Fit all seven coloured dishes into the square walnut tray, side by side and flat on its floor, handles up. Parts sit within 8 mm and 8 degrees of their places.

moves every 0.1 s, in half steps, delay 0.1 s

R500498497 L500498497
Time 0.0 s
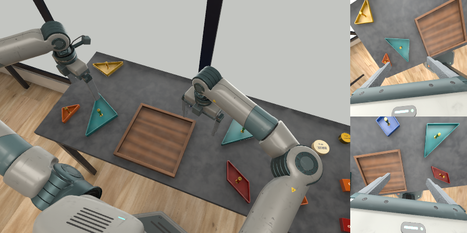C560 R523703359500600500579500439128e579650297 L408687391500600500579500439128e337620343

B503504503
B510515510
B519528518
B526539525
B529544528
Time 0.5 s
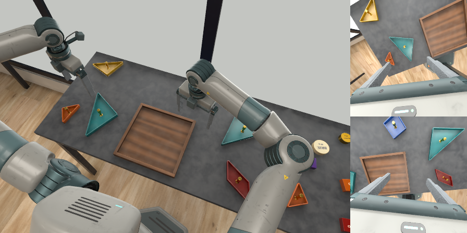C560 R516702369499600500581501442128e575650307 L400686397500600500581501442128e332621347

B528543527
B522534522
B513520514
hold
hold
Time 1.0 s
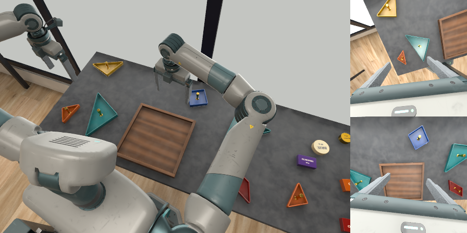C560 R496703395500600499586499448128e561649338 L379688414500600499586499448128e315620357

hold
hold
hold
hold
hold
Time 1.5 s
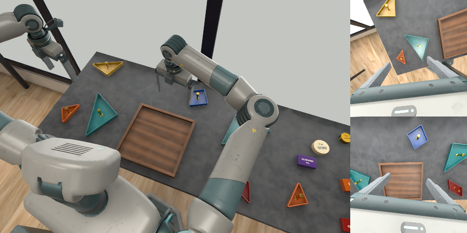C560 R498703394500600499585500448128e561650338 L380688413500600500585500448128e316621357

hold
hold
hold
hold
R507518507500500500482 L494520497500500500482
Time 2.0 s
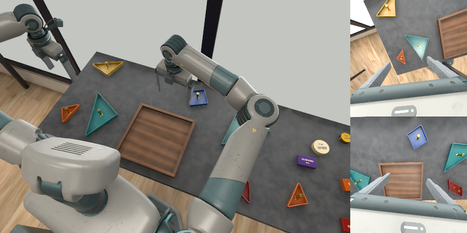C560 R498703393500600500585500448128e561650338 L380687412500600500585500448128e316620357

R518540516500500500465 L491546495500500500465
R531572531 L486580492
R540594545500500500477 L480606492500500500482
R546608553 L474622492
R547614555503500500483 L473628491500500500482
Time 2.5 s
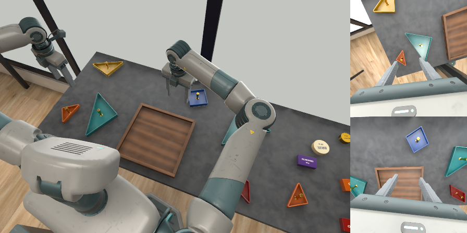C560 R503715400500600499585500448075e561656338 L377702412500600499585500448075e313625356

R546614553 L473628491
R547610555503500500482 L474628490501500501483
R556586566 L473628491
R567562578501500499500 L470624491
R574534588 L454602488
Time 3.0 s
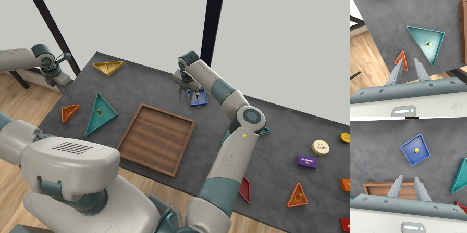C560 R514738413499600499585500448040e558669339 L371730411500600499585500448040e312631358

R576520592 L436574484
R565516577 L430546484
R550518558 L437528483
R530516533 L457514487
hold
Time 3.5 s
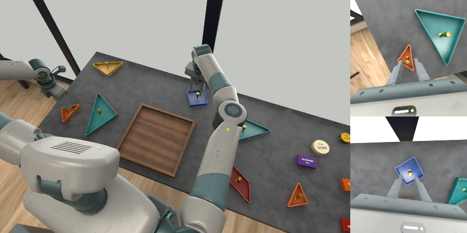C560 R527744429499600499585500448040e545670346 L359744408500600500585500448040e312629356

L493500496
hold
hold
hold
hold
R500496494 L503496497
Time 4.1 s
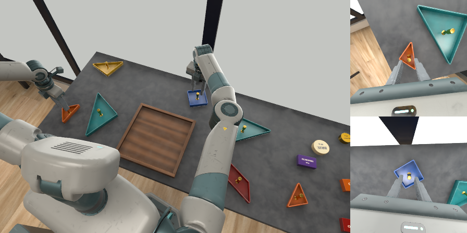C560 R528745431500600500585500448040e542671347 L357745408500600500585500448040e312628355

R501494493
L503496494501500499500
L501496496
hold
hold
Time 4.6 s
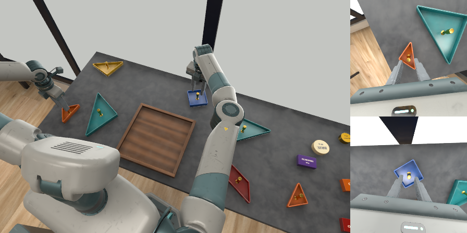C560 R528745431500600500585500448040e543671346 L357745407500600500585500448040e312627355

hold
R500530494
R500558494
R500562494
R500542497
hold
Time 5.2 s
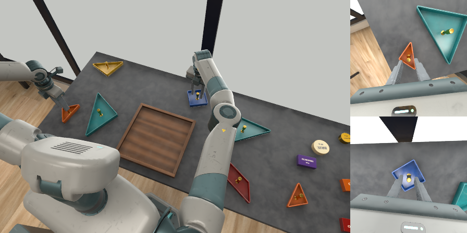C560 R528753430500600500585500448040e542675346 L357745407500600500585500448040e312627355

hold
hold
R501496496500500500460
hold
hold
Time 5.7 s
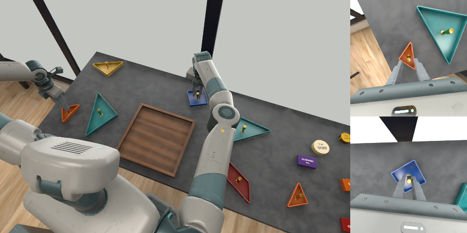C560 R528754430500600500585500448015e541676346 L357745407500600500585500448040e312627355

hold
R498494496
R500480494
R498460490
R486434471501496501500
R471418446501494501500
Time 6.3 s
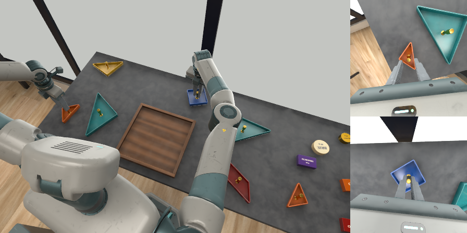C560 R528751430500600500585500448015e542675346 L357745408500600500585500448040e312627355

R459422418500490500500
R449440399499488501500
R441460388499486501500
R439474383499486501500
R438484382499486501500
